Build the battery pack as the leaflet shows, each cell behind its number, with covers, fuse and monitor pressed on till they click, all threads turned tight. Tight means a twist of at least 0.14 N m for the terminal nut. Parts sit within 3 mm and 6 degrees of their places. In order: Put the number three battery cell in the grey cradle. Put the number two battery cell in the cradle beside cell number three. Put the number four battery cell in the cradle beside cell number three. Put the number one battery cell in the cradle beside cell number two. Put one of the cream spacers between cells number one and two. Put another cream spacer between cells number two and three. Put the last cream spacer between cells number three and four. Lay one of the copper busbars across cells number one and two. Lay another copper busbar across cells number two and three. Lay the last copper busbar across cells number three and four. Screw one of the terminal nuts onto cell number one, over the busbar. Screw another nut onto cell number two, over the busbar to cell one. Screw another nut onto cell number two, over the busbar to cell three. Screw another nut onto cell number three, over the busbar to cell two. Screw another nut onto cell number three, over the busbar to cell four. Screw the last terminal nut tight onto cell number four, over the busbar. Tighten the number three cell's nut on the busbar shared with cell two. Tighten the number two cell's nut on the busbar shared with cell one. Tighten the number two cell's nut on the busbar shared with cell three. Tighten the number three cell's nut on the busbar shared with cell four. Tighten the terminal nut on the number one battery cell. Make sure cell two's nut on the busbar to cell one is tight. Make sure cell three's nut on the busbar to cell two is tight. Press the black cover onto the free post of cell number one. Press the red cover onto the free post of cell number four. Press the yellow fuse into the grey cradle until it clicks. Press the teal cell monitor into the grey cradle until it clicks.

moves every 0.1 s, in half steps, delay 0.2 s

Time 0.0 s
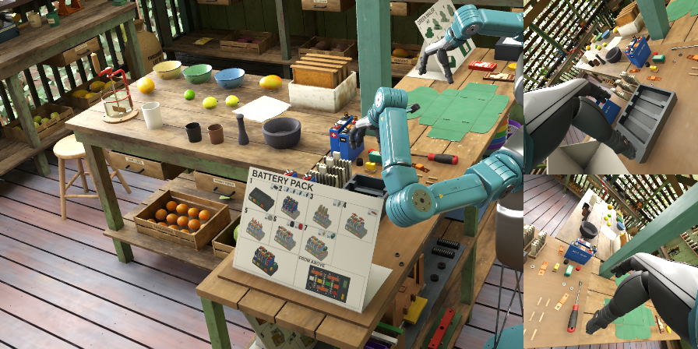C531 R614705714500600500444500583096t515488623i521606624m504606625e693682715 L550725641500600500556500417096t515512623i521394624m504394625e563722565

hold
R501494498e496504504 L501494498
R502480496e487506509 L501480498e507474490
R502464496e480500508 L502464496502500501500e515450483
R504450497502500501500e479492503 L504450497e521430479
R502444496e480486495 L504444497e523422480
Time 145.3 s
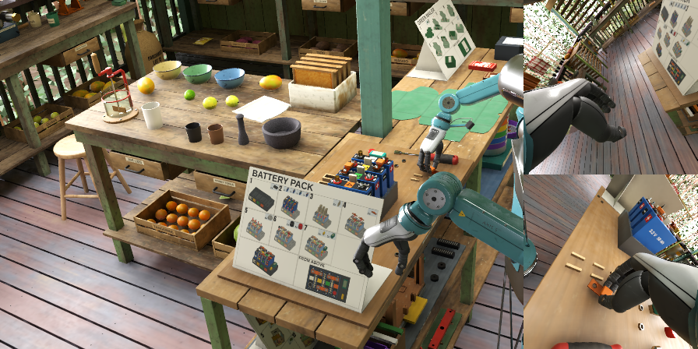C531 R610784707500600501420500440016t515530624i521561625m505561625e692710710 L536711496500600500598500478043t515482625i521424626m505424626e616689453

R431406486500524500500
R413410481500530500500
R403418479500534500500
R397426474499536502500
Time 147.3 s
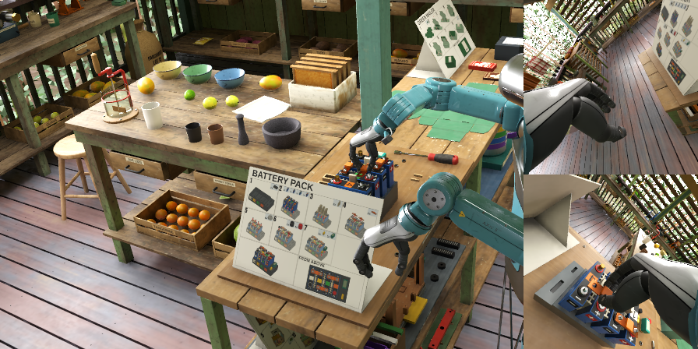C531 R546742646500600500416500555016t516530624i521561625m505561625e610710690 L536711496500600500598500478043t515482625i521424626m505424626e616689453

hold
R500510500500498500500e501500503
R498520499498496499500e504504506
R498522499
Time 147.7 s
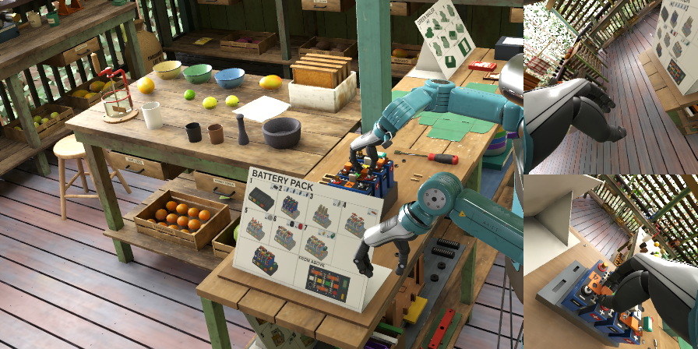C531 R546743646500600500417500555016t516530624i521561625m505561625e610711690 L536711496500600500598500478043t515482625i521424626m505424626e616689453

R500516500
R502516501
R500516500
hold
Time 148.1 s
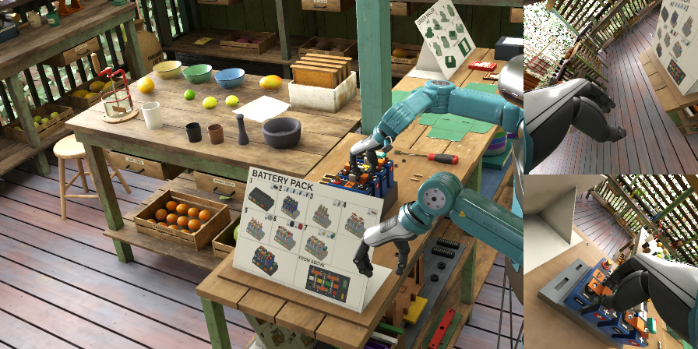C531 R546747646500600499416501554016t516530624i521561625m505561625e610712691 L536711496500600500598500478043t515482625i521424626m505424626e616690453

hold
hold
Rt500520494i500487496
hold
hold
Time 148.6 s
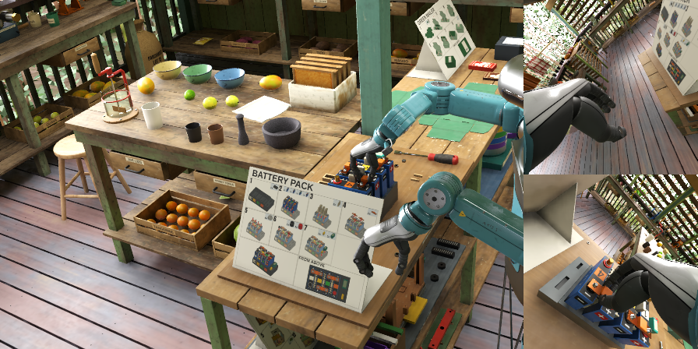C531 R546749646500600499416501554016t516530624i520561625m504561625e610713691 L536711496500600500598500478043t515482625i521424626m505424626e616690453

hold
hold
hold
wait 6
Rt502520493m500494497
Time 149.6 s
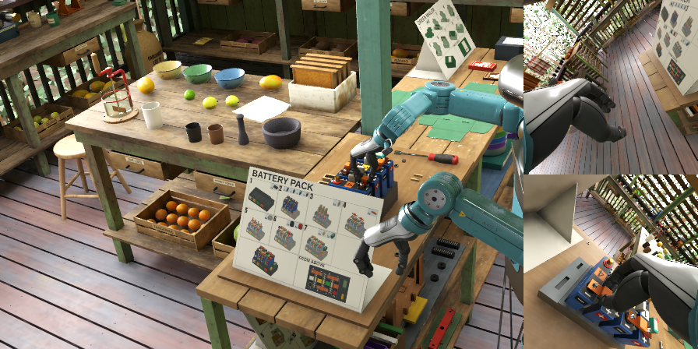C531 R546749646500600499416501554016t515530624i521560626m504561625e610713691 L536711496500600500598500478043t515482625i521424626m505424626e616690453

hold
hold
hold
hold
hold
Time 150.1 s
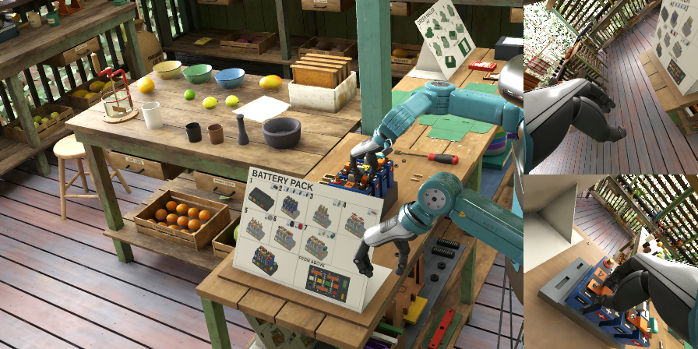C531 R546749646500600499416501554016t515530624i521561626m504561625e610713691 L536711496500600500598500478043t515482625i521424626m505424626e616690453

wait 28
Rt503520493i499487495m500494498
hold
hold
hold
hold
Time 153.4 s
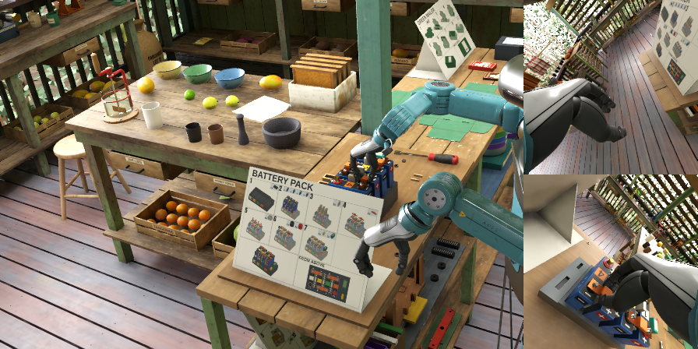C531 R546749646500600499416501554016t516531624i521561626m504562625e610713691 L536711496500600500598500478043t515482625i521424626m505424626e616690453

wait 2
Rt502516495i499489496m500495498
Rt501506499i500496499m500498500
Rt500499500i500501500m500501500
Rt500499500i500501500
Rt500499500i500502500m500502500
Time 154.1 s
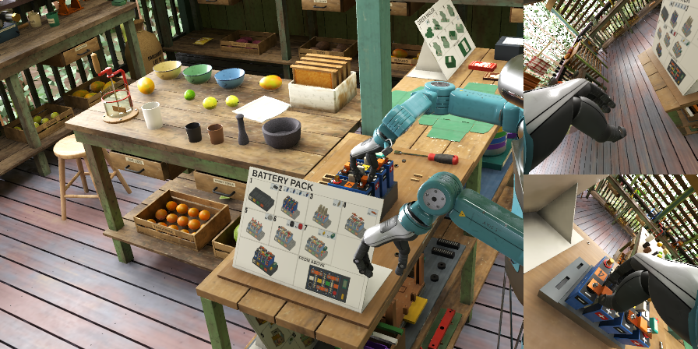C531 R546749646500600499416501554017t516530625i521561626m504562626e610713691 L536711496500600500598500478043t515482625i521424626m505424626e616690453

Rt500498500i500502500m500503500
Rt500496500i500504500m500505500
Rm500505500
Rt500499500m500505500
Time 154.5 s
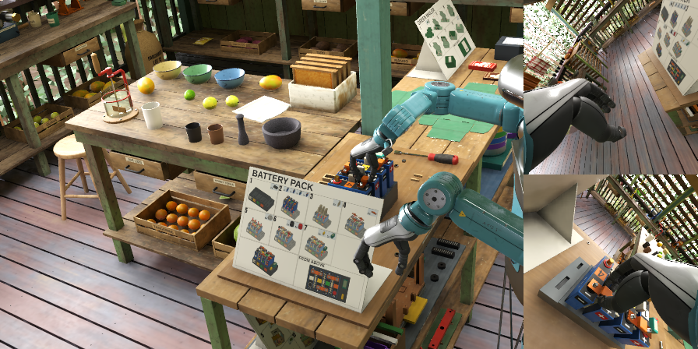C531 R546749646500600499416501554022t516527625i521564626m504564625e610713691 L536711496500600500598500478043t515482625i521424626m505424626e616690453

hold
Rm501503501
hold
hold
R500490500
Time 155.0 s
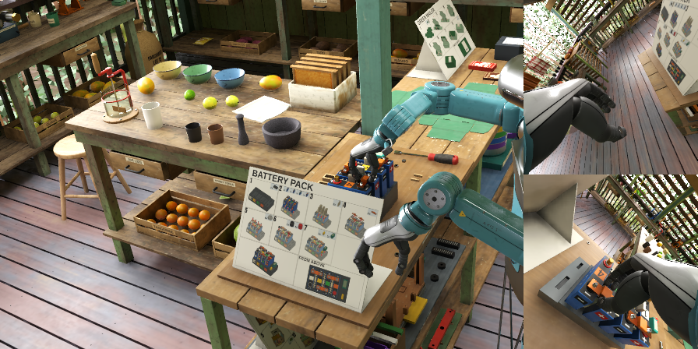C531 R546749646500600499416501554027t516525625i521567626m504568625e610713691 L536711496500600500598500478043t515482625i521424626m505424626e616690453

R500480500
R500474500m500501500
R500476500t500501500i500501500m500499500
R500484500
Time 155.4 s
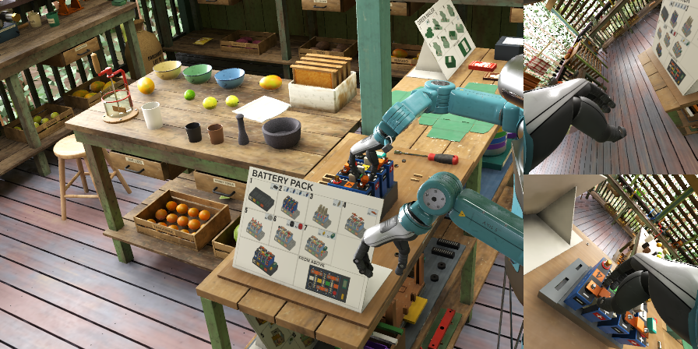C531 R546746646500600499416501554028t516525625i521567626m505569626e610712691 L536711496500600500598500478043t515482625i521424626m505424626e616690453

Rt499501500
Rm500499500
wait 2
Rt500499500i500501500m500499499
Rt500492501i499510501m500492494
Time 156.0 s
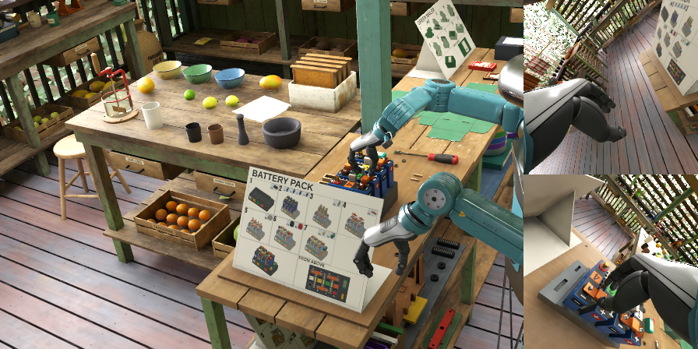C531 R546744646500600499416501554026t515527625i521568626m505568626e610711690 L536711496500600500598500478043t515482625i521424626m505424626e616690453

Rt500479502i497523502m501479478
Rt500469500i495528500m501477462
Rt500470497i495526496m503487460
Rm501497473
Rm500500488
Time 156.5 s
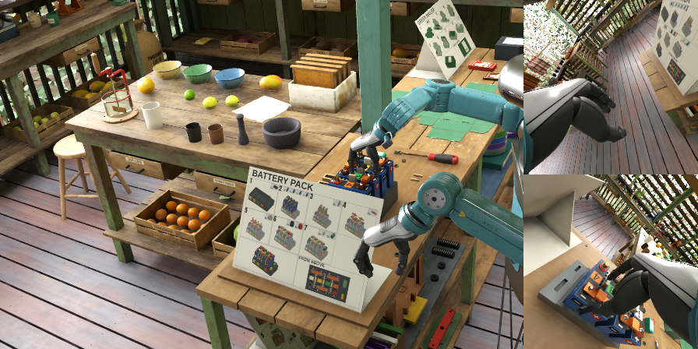C531 R546744646500600499416501554047t515507627i518590628m505547602e610711690 L536711496500600500598500478043t515482625i521424626m505424626e616690453

Rm500500496
Rm500500498
hold
hold
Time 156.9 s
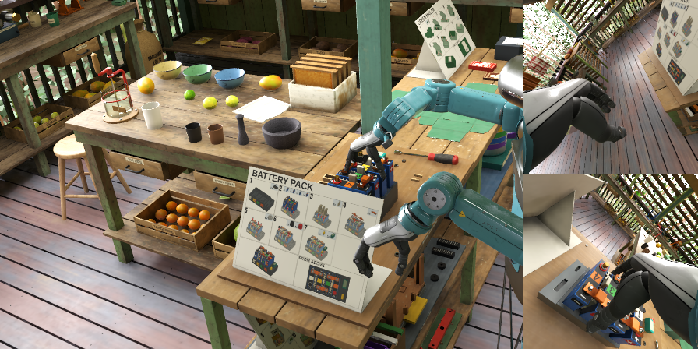C531 R546744646500600499416501554071t515488623i515605624m506543575e610711690 L536711496500600500598500478043t515482625i521424626m505424626e616690453

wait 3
R504486487t500507502i500498501
R511476470500504500500t500513501i500492501e485480481
R521490439500508500500t501515500i500489501e476464468
R531516415500512500500t500511496i500488499e469450454
R538538401502514501500t500509491i500487491e462448437
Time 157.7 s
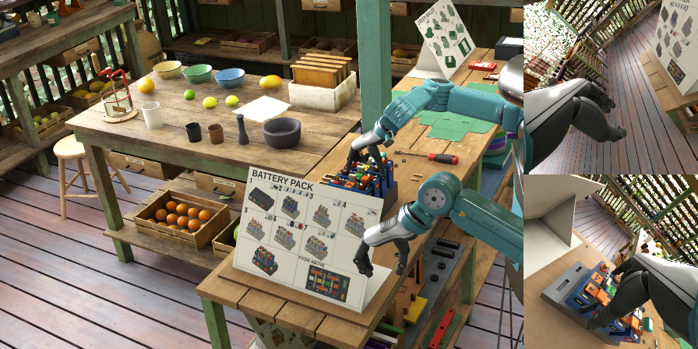C531 R547741643500600499416501555063t515494625i515601625m506544574e609709689 L536711496500600500598500478043t515482625i521424626m505424626e616690453

R539550399502516501500t500512484i500486484e460446422
R537566402500514500500t501510486i501489485e461458416
R534576410500514500500t501511491i501491491e461482412
R529590423500512500500t501510496i501490497e463516417
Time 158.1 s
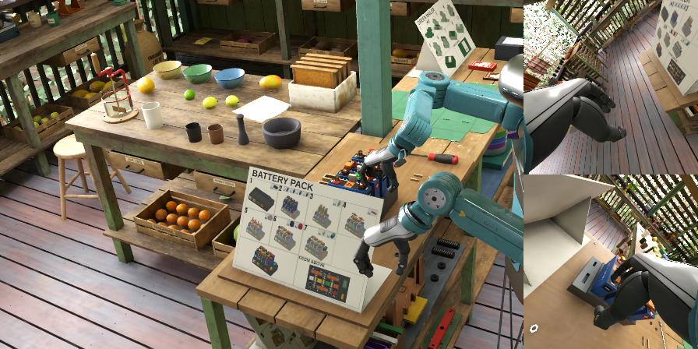C531 R554748624500600500422500562037t516511616i515582616m506544574e601699676 L536711496500600500598500478043t515482625i521424626m505424626e616689453

R523598436500510500500t500506499i500494499
R518602455t500502500i501495500
R511596474i500497500
R504576488498502499500
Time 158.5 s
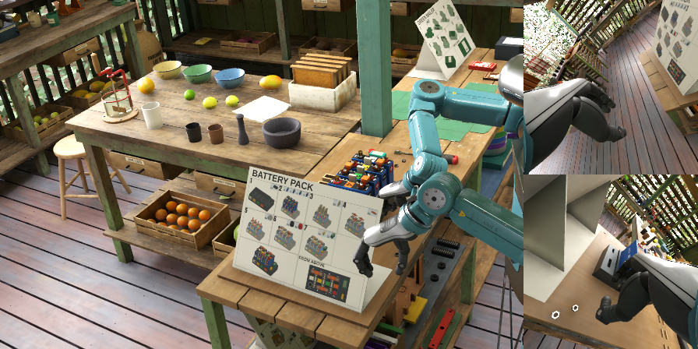C531 R560765608499600500428499569019t517523606i517570608m506544574e594700659 L536711496500600500598500478043t515482625i521424626m505424626e616689453

R502552496t500503500
R501526498t500501499i500499499
R500508500t501504498i501495498m500500498
Rt500500499i500499500m500500501e499492497
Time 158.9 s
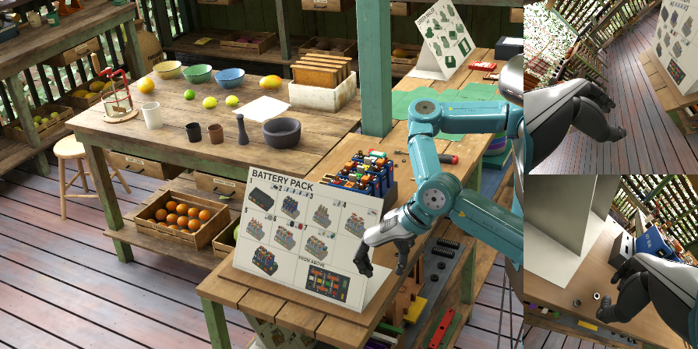C531 R562782604500600500429500570017t517524607i517568608m506543574e592711654 L536711496500600500598500478043t515482625i521424626m505424626e616689453

Rt500503500i500497500m500500499
Rt500501501i499502501m500500501
hold
R500510500t501501500i500501500
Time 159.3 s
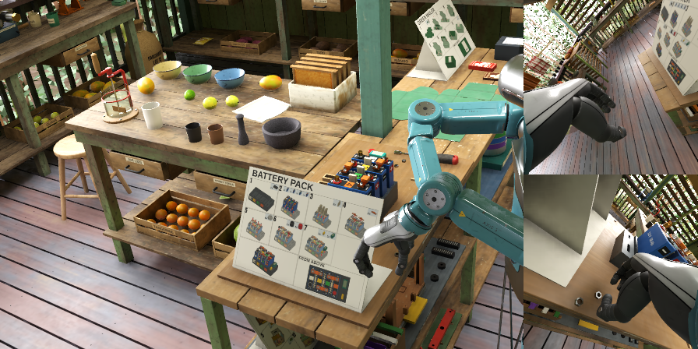C531 R562783604500600500429500570013t517526606i518565607m506543574e591711654 L536711496500600500598500478043t515482625i521424626m505424626e616689453

R500528500t500501500
R502538501502502501500
R502536501
R500528500
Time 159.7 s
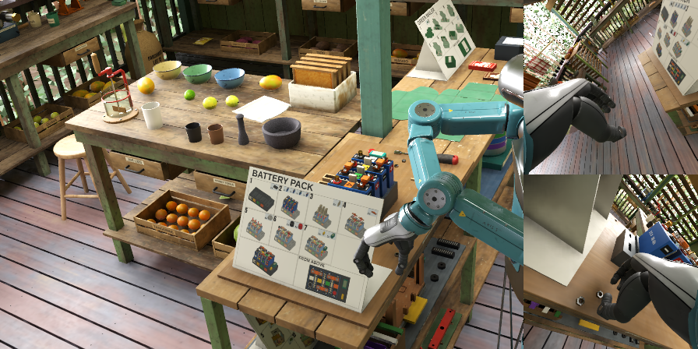C531 R562785604500600500429500570012t517528606i517566607m506543574e591712653 L536711496500600500598500478043t515482625i521424626m505424626e616689453

R499526502
R499518502
R500510500
hold
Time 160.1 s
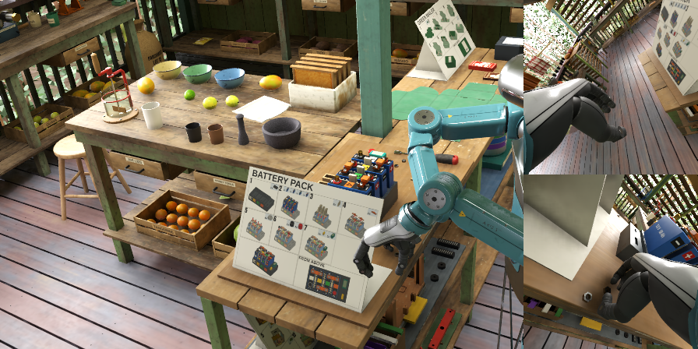C531 R562792604500600501429499571012t517528606i518566607m506543574e591717652 L536711496500600500598500478043t515482625i521424626m505424626e616689453

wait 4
Rt501499500
hold
hold
hold
Rt500502500i500498500
Rt500505500i501496500
hold
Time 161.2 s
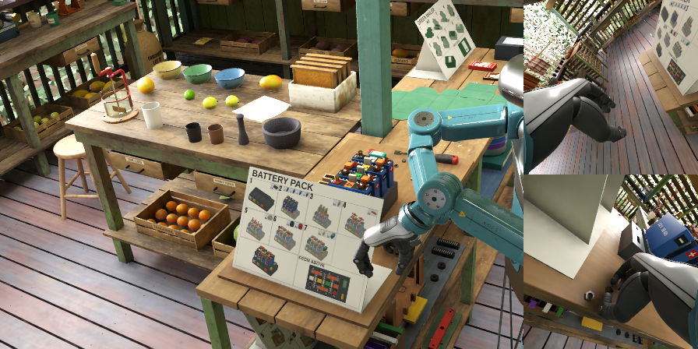C531 R562793604500600501429499571012t518528606i518566607m506543574e591717652 L536711496500600500598500478043t515482625i521424626m505424626e616689453

Ri500496500
Rt500502500i500496500
Ri500496500
Rt500502500i501496500
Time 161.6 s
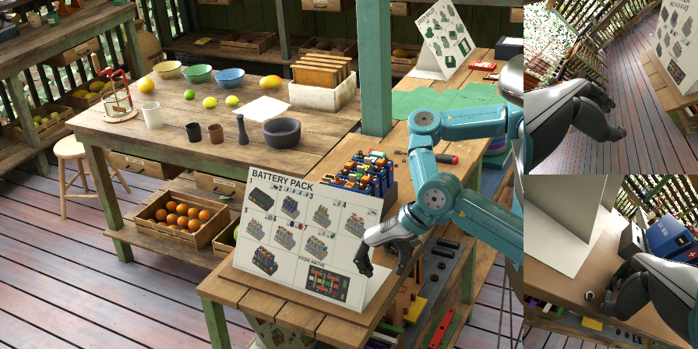C531 R562793604500600501429499571005t518532606i518561607m506543574e591717652 L536711496500600500598500478043t515482625i521424626m505424626e616689453

Rt500503500i501496500
Rt500500499i500499500
Rt500502498i500498498m500500498
Rt500504497i500496497m500500497
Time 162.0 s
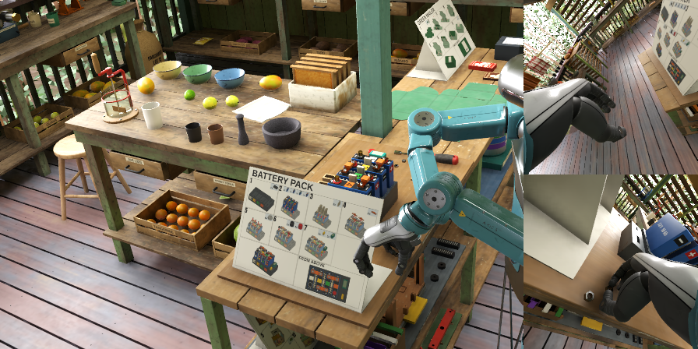C531 R562793604500600501429499571002t518534607i519558608m506543574e591717652 L536711496500600500598500478043t515482625i521424626m505424626e616689453

Rm500500497
Rt501505498i501495498m500500497
Rm500500497
Rm500500497
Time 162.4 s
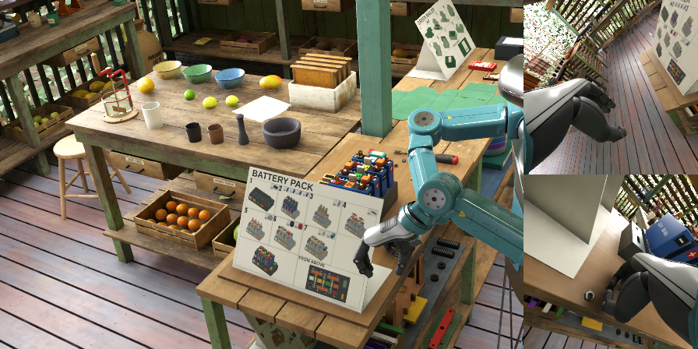C531 R562793604500600501429499571002t518534605i518558607m506543571e591717652 L536711496500600500598500478043t515482625i521424626m505424626e616689453

Rt500505498m500500497
hold
Rm500500497
hold
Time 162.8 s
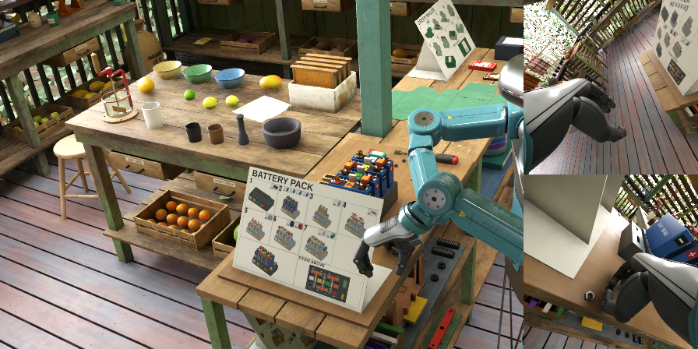C531 R562793604500600501429499571002t518534606i519558607m506544567e591717652 L536711496500600500598500478043t515482625i521424626m505424626e616689453

Rm500500497
hold
hold
Rm500501499
hold
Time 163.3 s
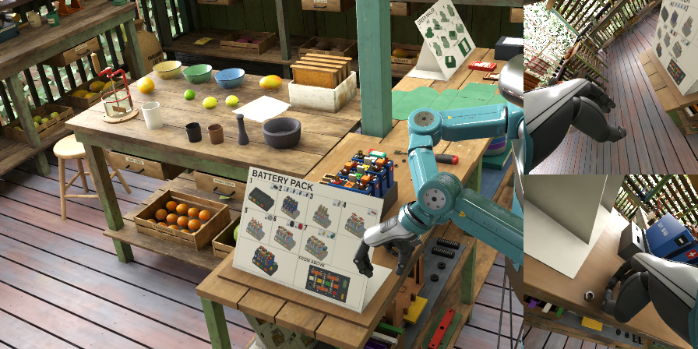C531 R562793604500600501429499571002t518534606i519558607m506544563e591717652 L536711496500600500598500478043t515482625i521424626m505424626e616689453

R500498500
R500492500
R500480500
R501460503
R501438507e503458517
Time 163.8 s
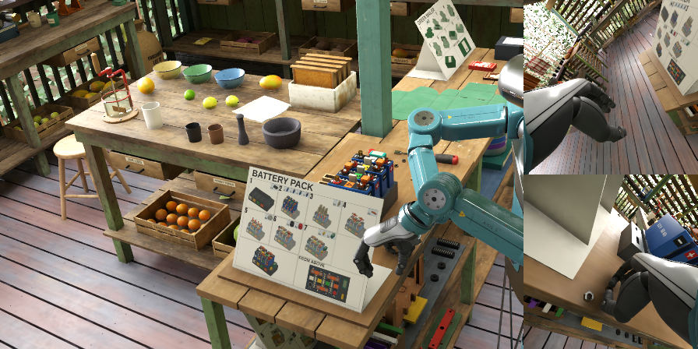C531 R562792604500600501429499571002t518534606i519558607m506544563e591717652 L536711496500600500598500478043t515482625i521424626m505424626e616689453

R500412522500498500500e509438536
R503394539500496500500e518430554
R504390564500494500500e532428576
R504398587500494500500e547434595
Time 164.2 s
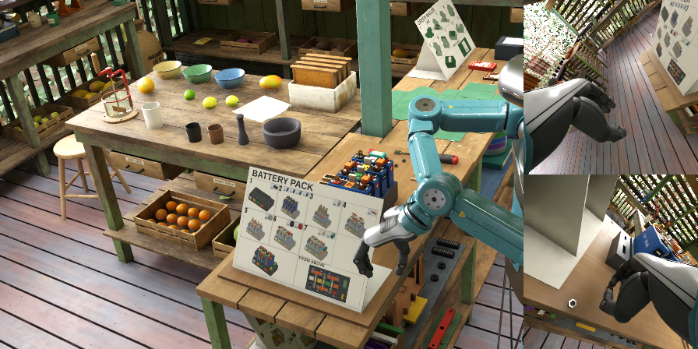C531 R562777607499600500429499570002t518534606i519558607m506544563e592709656 L536711496500600500598500478043t515482625i521424626m505424626e616689453

R503416606501492498500e562448609
R506432619501490498500e576462613
R507446626501490498500e592476617
R505452630500490500500e602488609
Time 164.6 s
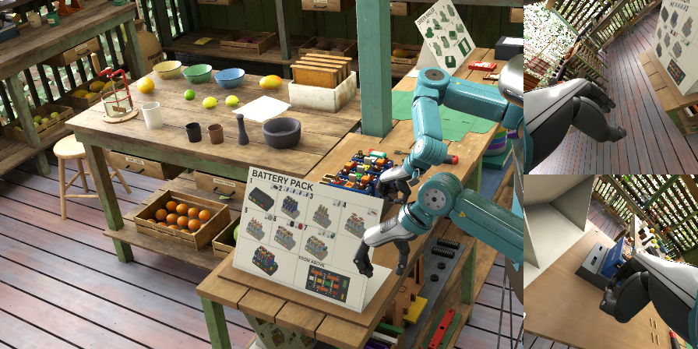C531 R563757626499600500425499566002t518534606i519558607m506544563e601696675 L536711496500600500598500478043t515482625i521424626m505424626e616689453

R506456632500490500500e609498596
R507460631501490498500
R505464625503490499500
R504478614502490501500
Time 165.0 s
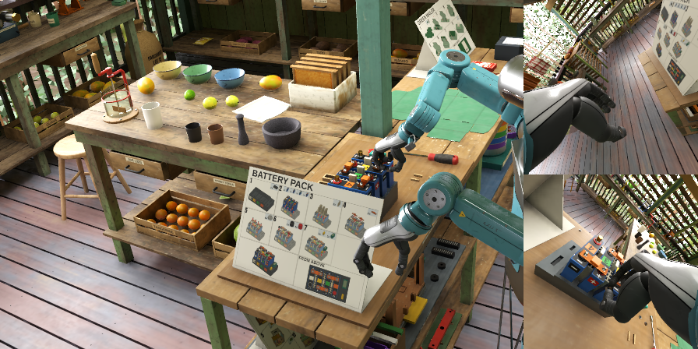C531 R564748653500600500420500560002t518534606i519558607m506544563e622693697 L536711496500600500598500478043t515482625i521424626m505424626e616690453

R504502582
R503522548500496500500
R501520521
hold
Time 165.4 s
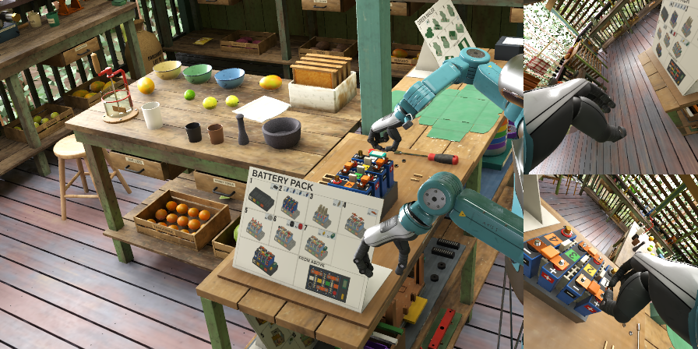C531 R565745673499600500417499556002t518534606i519558607m506544563e640697708 L536711496500600500598500478043t515482625i521424626m505424626e616690453

hold
R501502498
R499514497502502501500
R498526499502504501500
R500526500502504501500
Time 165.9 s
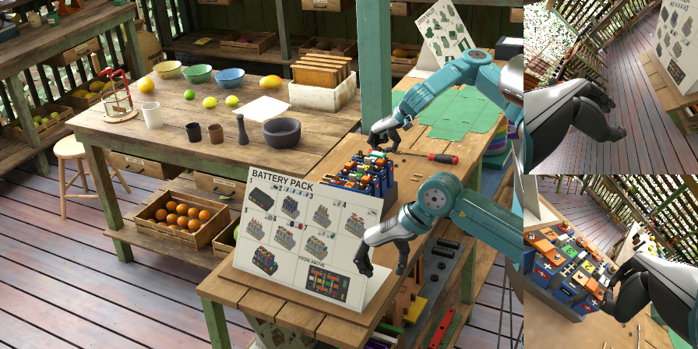C531 R565747675499600500416499555002t518534606i519558607m506544563e642699709 L536711496500600500598500478043t515482625i521424626m505424626e616689453

R500520500e500500500
hold
Rt501505498i501494497m500501500
hold
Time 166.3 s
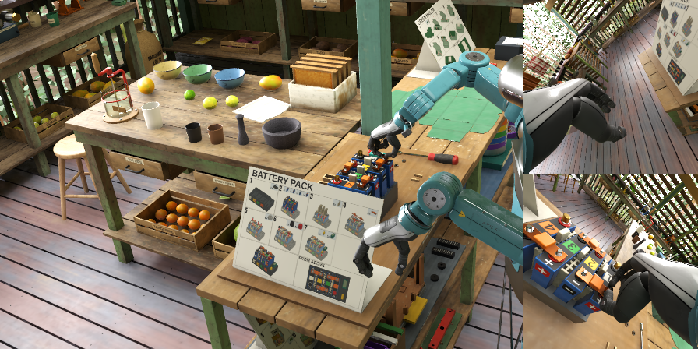C531 R565752675499600501418498557002t518534606i519558607m506544563e641700709 L536711496500600500598500478043t515482625i521424626m505424626e616689453

hold
Rt501503499i501497499
Rt500500499i501500500m500499500
R500502500t500499500i500501500
R500506500499498497500
R493506496499496497500
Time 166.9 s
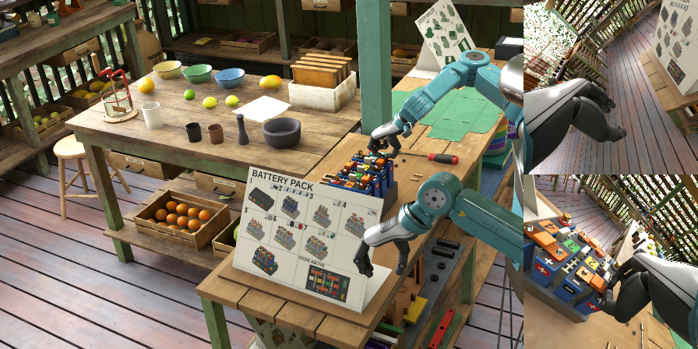C531 R565752675499600501418498557003t518534606i519558608m506545563e641700709 L536711496500600500598500478043t515482625i521424626m505424626e616689453

R480504490
R483500485
R502500483
R524500496
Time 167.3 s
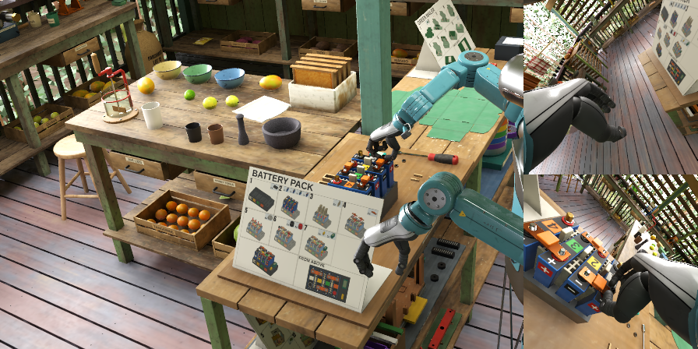C531 R564753674500600501417500555004t518532606i519559608m506544563e639700709 L536711496500600500598500478043t515482625i521424626m505424626e616689453

R535500520
R522498536i500500499m500500501
R498500535i500499499
R480502513
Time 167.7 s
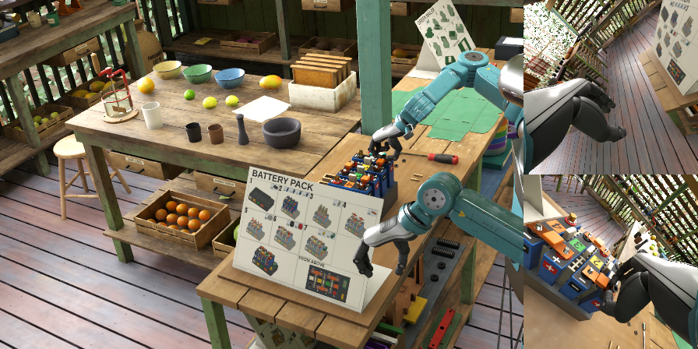C531 R566753673499600501417499555005t518533606i518561608m506544563e642701710 L536711496500600500598500478043t515482625i521424626m505424626e616689453

R467500477m500499503
R478500460m500499506
R501500462e480488490 Le500502500
R519500489
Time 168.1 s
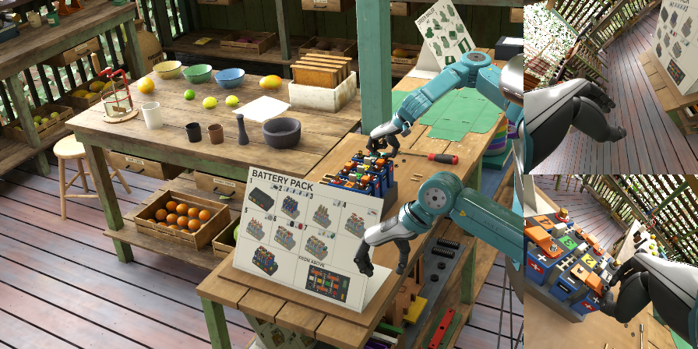C531 R564753676500600501417500555005t515533606i518560607m506544564e641701709 L536711497499600500598500478043t515482625i521424626m505424626e616689453

R531500522t502501500
R522498537t501501500
R498500535i500499500
R481502511
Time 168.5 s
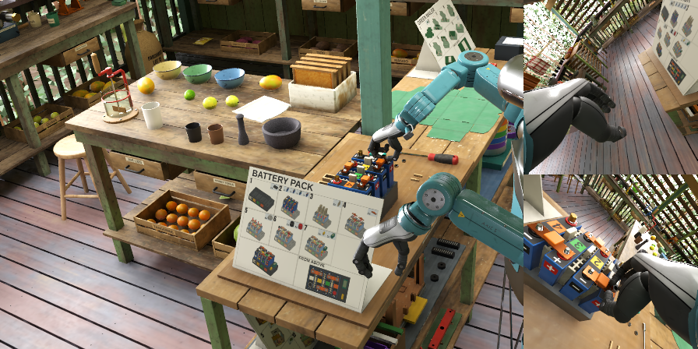C531 R566753673499600501416499555004t518533606i518561608m506543569e642701710 L536711496500600500598500478043t515482625i521424626m505424626e616690453

R469500478m500500502
R477500462t499500500m500500503
R498500463t502501500
R519500489
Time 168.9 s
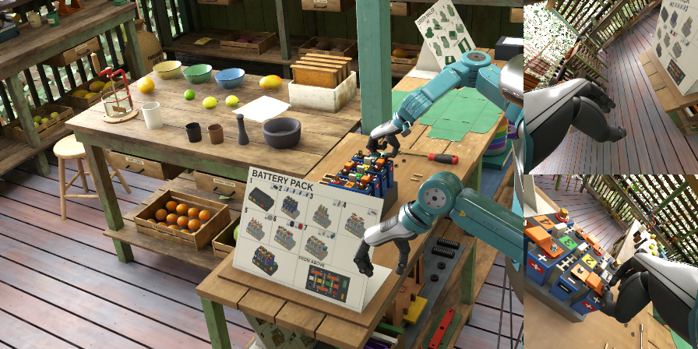C531 R564753676500600501417500555005t516532606i518560608m506543570e641701709 L536711497499600500598500478043t515482625i521424626m505424626e616689453

R534500521
R524500537
R498502535e519500503
R479502512i500497499
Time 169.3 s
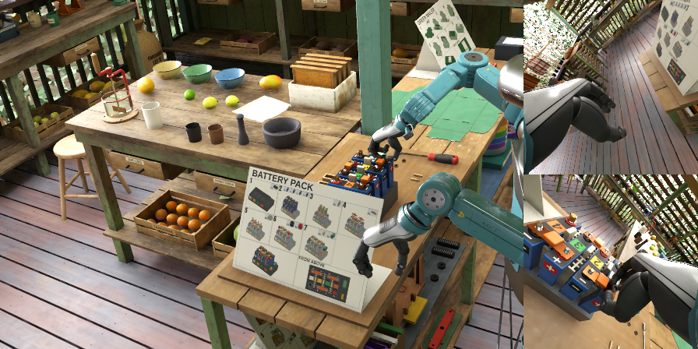C531 R566752673499600501416499555004t518533607i518562608m506543572e642701710 L536711496500600500598500478043t515482625i521424626m505424626e616689453

R466498479m500500501
R479500461
R501500462
R519500489
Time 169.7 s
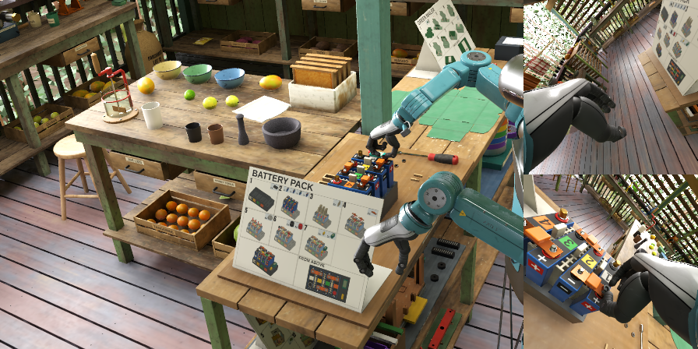C531 R564753676500600501417500555005t516532607i518560608m506543572e641700709 L536711497500600500598500478043t515482625i521424626m505424626e616689453

R531500522
R522498537
R500502536
R481502511
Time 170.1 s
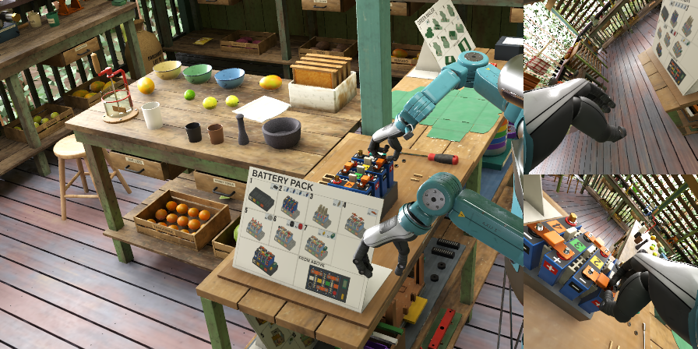C531 R566752673499600501416499555004t518533607i518561608m506543573e641701710 L536711496500600500598500478043t515482625i521424626m505424626e616689453

R467500477
R477500462m500500501e459486484
R500500464e483486489
R521500490
